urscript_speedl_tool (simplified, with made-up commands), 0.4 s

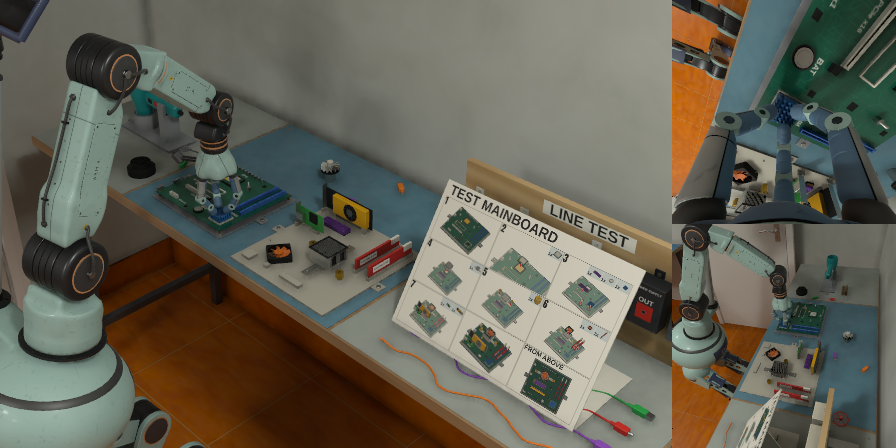R -269 1105 1795, 0 100 1, 71 0 70, 18, tips 0 -17 147, 15 9 147, -15 9 147. Base. Camera 1148, 0 54 84, 100 0 0

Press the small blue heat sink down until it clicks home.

speedl(in_tool([0.001, 0.001, 0.034, 0.00, 0.00, 0.00]), a=5)
rq_move(222)
set_thumb([0.000, 0.000, 0.000])
set_index([0.000, 0.000, 0.000])
set_middle([0.000, 0.000, 0.000])
set_base([0.000, 0.000, 0.000])
